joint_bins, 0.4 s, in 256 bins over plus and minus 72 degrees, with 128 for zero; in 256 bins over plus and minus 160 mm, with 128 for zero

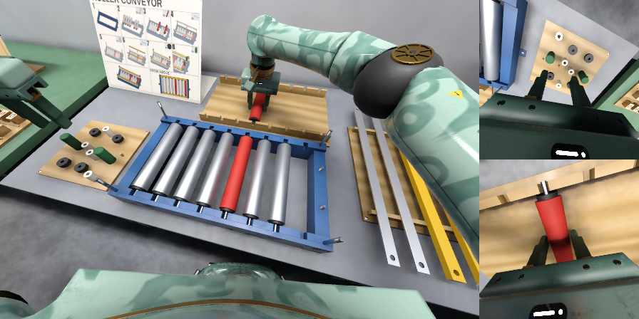R joints 108 -2 -105 41 130 -96 81, 670 -36 28, 5 -1 -100, 18 98 0, 43. L joints 133 81 -101 112 147 -130 78, 439 425 155, 0 0 -100, 1 100 0, 43. Torso joints 193. Base. Head 3 57. Camera 204 4 403, 54 3 -84, 5 -100 0

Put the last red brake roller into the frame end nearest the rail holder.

128 127 128 127 128 127 128 0 128 128 128 128 128 128 128 101 128 128 128 128 128 128
